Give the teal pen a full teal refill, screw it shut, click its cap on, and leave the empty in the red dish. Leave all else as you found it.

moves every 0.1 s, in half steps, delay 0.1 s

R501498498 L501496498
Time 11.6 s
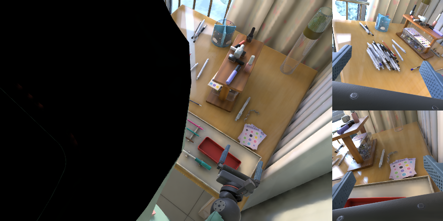C561 R573700321544515588588509454110e477680169 L445671423590524538540494409110e329658296

R501492498 L501492498
R501480498e496482502 L500478496e501484498
R499464497e497464501 L500462496e501466498
R500452496e493456503 L502450497e500456500
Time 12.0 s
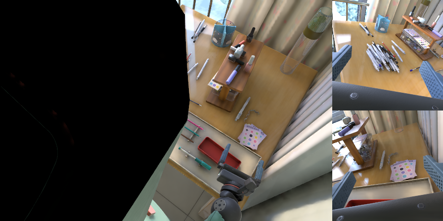C561 R573694321544515588588509454110e477677170 L445665423590524538540494409110e329654296

R502450497e489458507 L501448498e498458503
R501454498e494460506 L501452498e500460500
R501462498e499460502 L499462497e504464498
R501472498e508462495 L501472498e508470495
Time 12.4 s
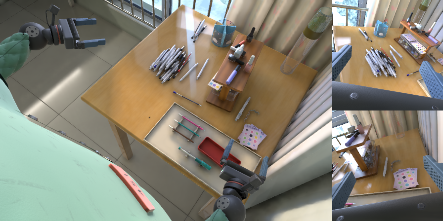C561 R573686321544515588588509454110e476668170 L445656423590524538540494409110e329645296

Re507480497 L501486498e507484497
hold
hold
hold
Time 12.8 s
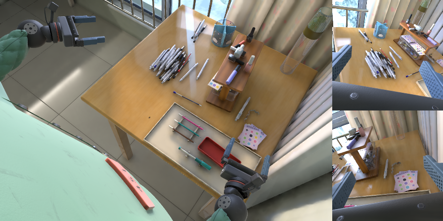C561 R573685321544515588588509454110e477665169 L445655423590524538540494409110e329643296

hold
hold
B499504497
B497509491
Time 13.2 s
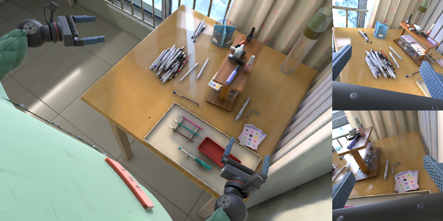C561 R573685320545515588588509454110e476665170 L445655423590524538540494408110e329643297

B495515486
B493520482
B491526476
B489531471
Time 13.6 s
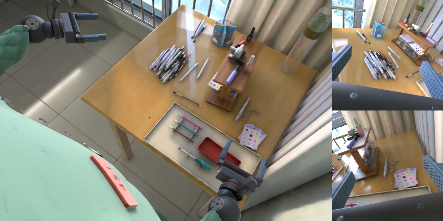C561 R568685317550515585585509449110e463665172 L447655427592524532535494406110e324643307

B488535468
B488540464
B487543461
B485546457
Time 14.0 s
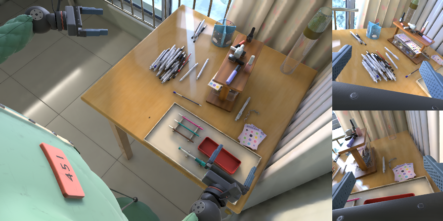C561 R559685311559515579579509440110e439665179 L450655434595524522524494403110e315643328

B485547456
B484551454
B484551454
B484553452
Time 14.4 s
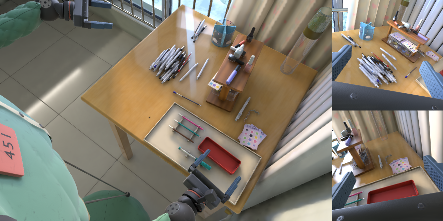C561 R546684305569515570570509429110e409665191 L456655442597524509510494401110e307643357

B484551453
B484550454
L503496495 B484550455
B485548456
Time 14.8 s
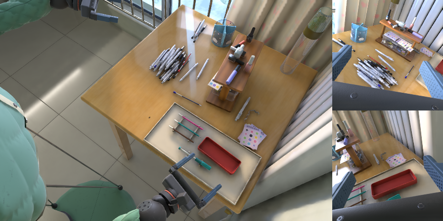C561 R531684301580515559558509419110e380665208 L463655450597524493494494400110e303643386

B486544460
B487541462
B489536466
B490532471
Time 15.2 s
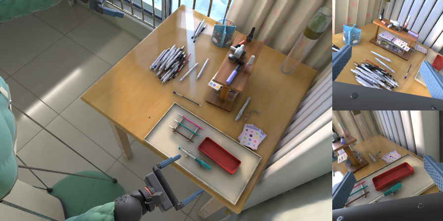C561 R520684300586515549548509413110e359665224 L470655455596523482483494402110e303643411

B491527475
B492522480
B494517485
B496511490
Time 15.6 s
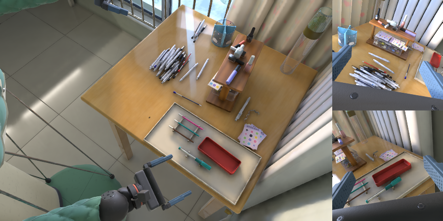C561 R515684299588515545544509411110e348665234 L473655457594524477478494403110e304642424

B498505495
hold
hold
hold
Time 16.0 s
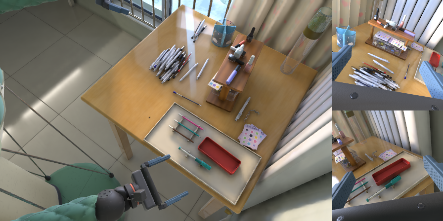C561 R514685299589515544543509410110e347665235 L473655457594524476477494403110e304642426

hold
hold
hold
hold
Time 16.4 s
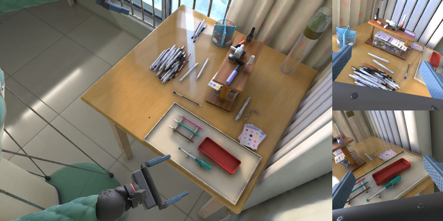C561 R514684300589515544543509410110e347665236 L473655458594524476477494403110e304643426

hold
R508488498498494503500 L506502483503504499500
R520476503494488506500 L515510464504506500500
R535464505489482510500 L526518443508510502500
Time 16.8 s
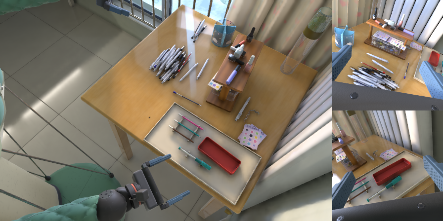C561 R516682300586518547547508412110e349666237 L475657454594524475475496403110e305643426

R542458507486476515500 L533524424511516502500
R545454504483472516500 L539530414512518500500
R543454503483470513460e600536460 L541534406512520503460
R539458501484470511460e611532437 L542534401512520503460
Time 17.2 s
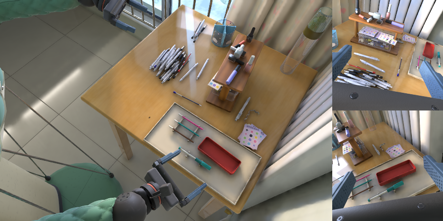C561 R527672302570535562565503424095e367674236 L485665433589529463461504408093e312646429

R533464499484468511460e615526432 L541534403511518502460
R527468498484468511460e616518426 L541534403510516504460
R522472499485468509462e615508423 L539534406510516506472
R518478497486466508500 L539534406510516506500
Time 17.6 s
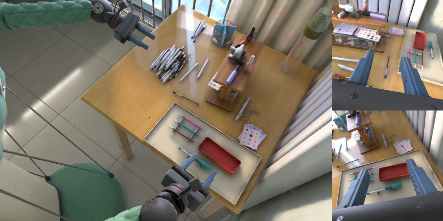C561 R533666302553546571580501439038e391678220 L493672415584533456451509413036e322651431

R516482493485466505500 L540536405507514507500
R511488493485466505500 L538536404507512507500
R505494491488466504500 L536534407509510508500
R502498489488466504500 L536534407508510510500
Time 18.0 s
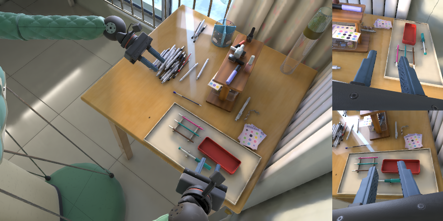C561 R536664301530557576594498465032e413675204 L504682392576541451442512420036e334659428

R498502487489464503500 L534534406505508510500
R494508487489464503500 L535536404505506510500
R491512485489464503500 L535536404507506511500
R486516484490464501500 L535536404508506514500
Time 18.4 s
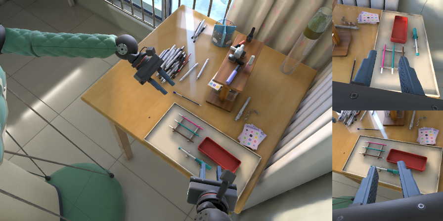C561 R535667298507564576600498492032e428669193 L512690371570550449437510423036e347668416

R482522484493464500500 L533536408506504513500
R478524482493464500500 L532538407505502515500
R473530479491464499500 L531538404507500516500
R469534478493464500500 L532538407507498516500
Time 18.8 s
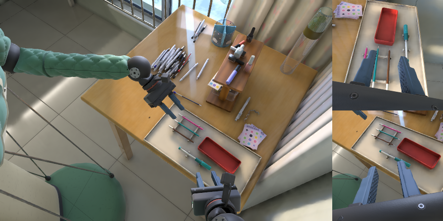C561 R531672294490568572599498516032e435664185 L519698352564559450435507424036e359677400

R466540479493464500500 L530536408506496518500e560526417
R463544480493464500500 L528534416506494518500e556520420
R462544481496464500500 L526532424504494517500e550514423
R468534483496472500500 L517522445503496511500e540510442
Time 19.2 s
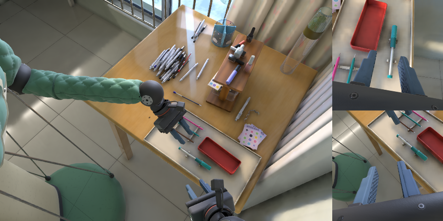C561 R523683289471571564591499542032e439660179 L526707333558568455437502422036e371681381

R475524487497480501500 L510514461502498508500e529506461
R487512494498490499500 L502506482e517502480
R496502500498496499500 L499498497500498500500e510500492
hold
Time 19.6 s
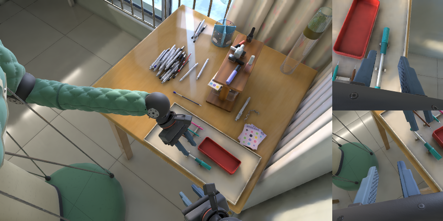C561 R520687287465572559586500551032e440659178 L527709328556571457439500421036e373682376

hold
hold
hold
R496496502 L497496501
R496494502 L496494502
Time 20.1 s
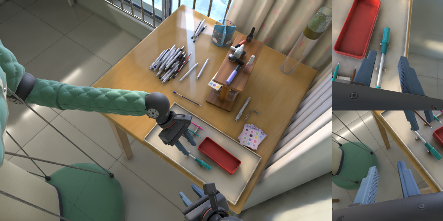C561 R520686287465572559586500551032e441659178 L527709328556571457439500421036e373682376

R496494502
hold
L497498501
R497498501
L500506500500500500491
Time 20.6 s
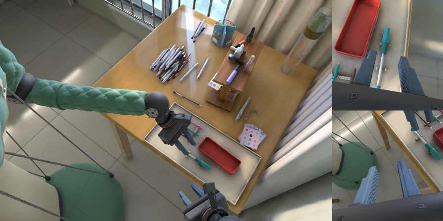C561 R520686287465572559586500551032e441659178 L527709328556571457439500421036e373682376

L504518498
L510534495500498500500
L516552493500496500500
L516554493500496500500e519502488
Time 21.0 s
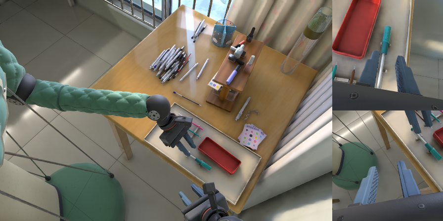C561 R520686287465572559586500551032e441659178 L529715327556571457439500420027e375682373

L510542495
L506532499
L500526500
L497518501
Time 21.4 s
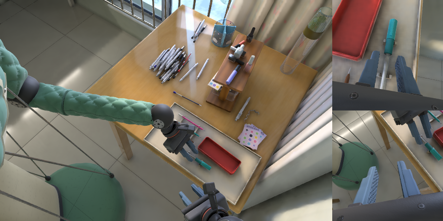C561 R520686287465572559586500551032e441659178 L532725326557571458440500420027e377682373

hold
hold
L497496501500498500473
hold
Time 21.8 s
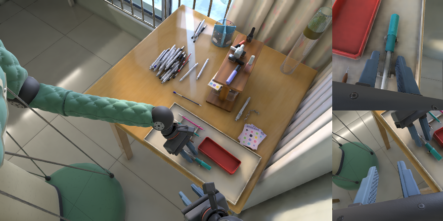C561 R520686287465572559586500551032e441659178 L532727326557571458441500419021e376682372

hold
L498498503
hold
hold
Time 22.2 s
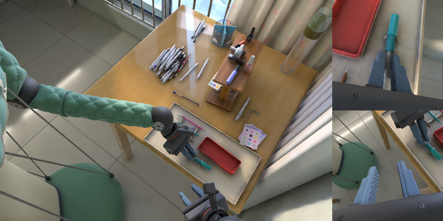C561 R520686287465572559586500551032e441659178 L532727326557571458441500419010e376682372

R499496516 L499482502
R503494533 L499466502
R506492555 L499448502500502500500e509500508
R508490575 L495434509500504500500e510498518
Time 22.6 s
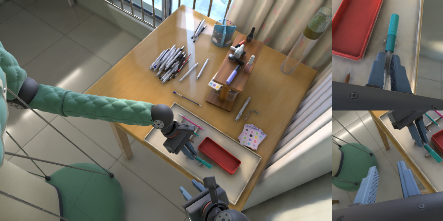C561 R521686294465572559586500551032e444661183 L532720326557571458441500419010e376682372

R510488591 L489430526500510500500e510496541
R511488593 L482434545498516499500e510494567
R511488596 L476444565498522499500e509490592
R510486598 L473452578500526500500e511482608
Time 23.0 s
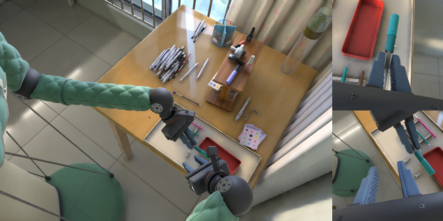C561 R524684314465572559586500551032e452666198 L528706335552571453432500426010e377681386

R512486599 L470456583500528500500e511476612
R511488596 L469458582497528501500
R510488591 L472458577497526501500
R509488581 L475464567500522500500
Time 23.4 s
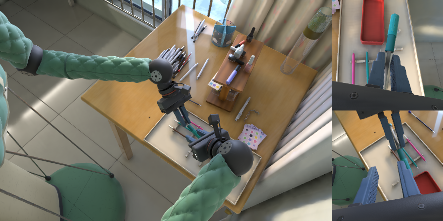C561 R527681338465572559586500551032e460669215 L522696355540571442418500443010e377675409

R507490558 L480474548500516500500
R504494535 L487482529500512500500
R501496514 L494490513
R499496502
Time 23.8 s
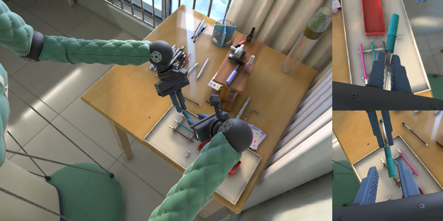C561 R528681345465572559586500551032e464669223 L520694361536571439414500449010e377672417

hold
hold
L498498499
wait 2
R499498497 L497498498
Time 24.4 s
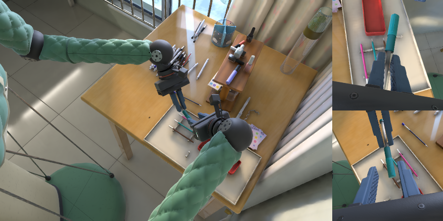C561 R528681345465572559586500551032e464669223 L520694361536571439414500449010e377672417

hold
hold
hold
R495510504
R490522513502500501500
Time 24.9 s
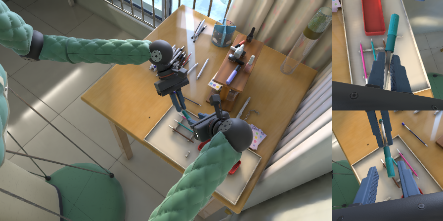C561 R528681345465572559586500551032e463670223 L519694360536571439414500449010e377672417

R487532518
R486538519
R490534513
R493524503
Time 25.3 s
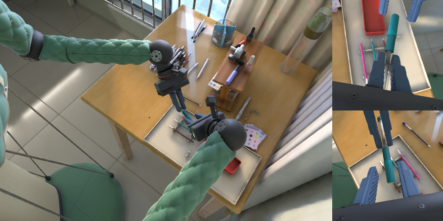C561 R526689349464572560586500551032e461671225 L520694360536571439414500449010e377672417

R496512500 L499496497
hold
hold
R499498497500498500468
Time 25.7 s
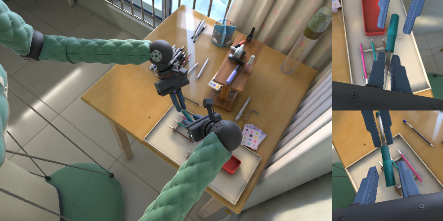C561 R526692350464572560586500551032e460672226 L520694360536571439414500449010e377672417

L498498499
hold
hold
hold
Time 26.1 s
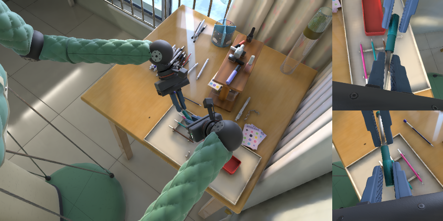C561 R526692350464572560586500552014e460671226 L520694360536571439414500449010e377672417

hold
R499496497
R501496494
R505496489
R509498482
R512496477
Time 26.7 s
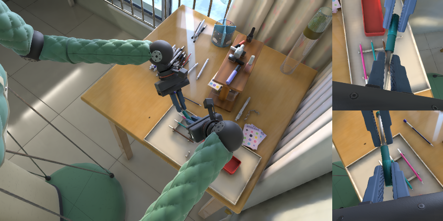C561 R527692348464572559586500552013e461671224 L520694360536571439414500449010e377672417

R514496469
R519496462
R518498467
R513498475
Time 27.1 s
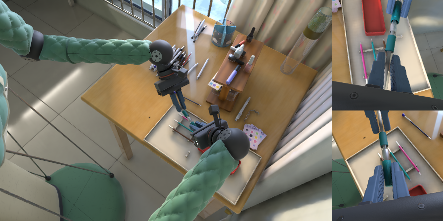C561 R531692341464572559586500552013e462670220 L520694360536571439414500449010e377672417

R506496487
hold
hold
hold
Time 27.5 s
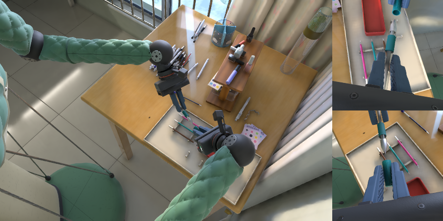C561 R532691339464572559586500552013e462669219 L520694360536571439414500449010e377672417

hold
R501510494
R500524488500498500500
R488540485502488501500
R475554487502478501500
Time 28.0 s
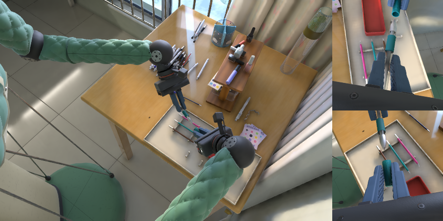C561 R531697338461571558583500555013e462669219 L520694360536571439414500449010e377672417

R463558491501472498500
R454556495500468500500
R453554497500468500500
R457556497500470500500
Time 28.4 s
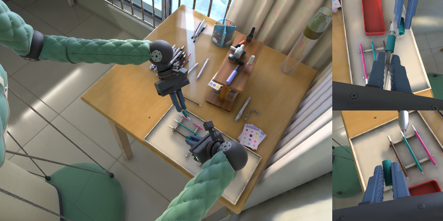C561 R523709337450571550571500571013e462669219 L520694360536571439414500449010e377672417

R469556497500478500500
R480554497500486500500
R492544498
R497534501
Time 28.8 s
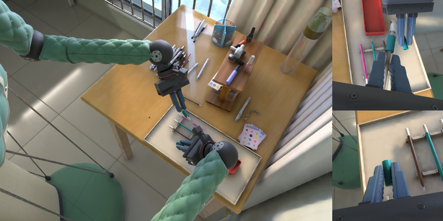C561 R518721336443571542560500580013e463670222 L520694360536571439414500449010e377672417

R498524499
R498518499500500500518
R498508499
hold
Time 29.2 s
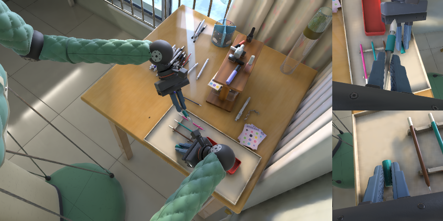C561 R518727336443570542559500580013e462670223 L520694360536571439414500449010e377672417

hold
hold
hold
R499482497
R501462498500502500490
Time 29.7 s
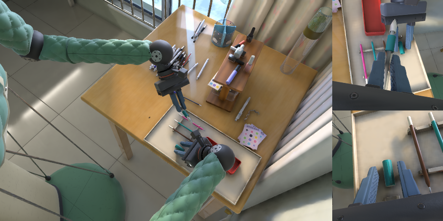C561 R518726336443571542560500580031e462670222 L520694360536571439414500449010e377672417

R503444499502506508500
R506434499504512517500
R510440499504520521500
R514452499505522526500
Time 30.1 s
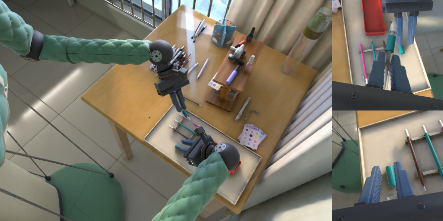C561 R520713336441564549567505574021e462670221 L520694360536571439414500449010e377672417

R513464501507522528500
R513468501506522529500
R514470499506522529500
R516470501508522529500
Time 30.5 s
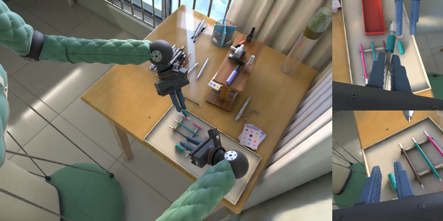C561 R523707336438550560575516564021e459672224 L520694360536571439414500449010e377672417

R516472501508520529500
R516474501507520530500
R516472501508520529500
R517470499510518530500
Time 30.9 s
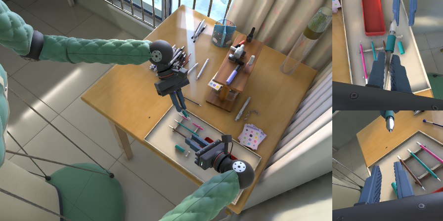C561 R527701337439532572579531553021e455674227 L520694360536571439414500449010e377672417

R517470499510518530500
R516472501509518531500
R514474504507516530500
R509474508506514532500
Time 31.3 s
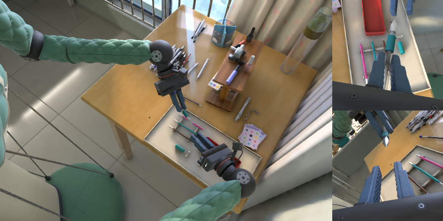C561 R531695337444513582577546545021e451675231 L520694360536571439414500449010e377672417

R500480519501510533500
R489486529493508534500
R480490537487504532500
R476496539485502528500
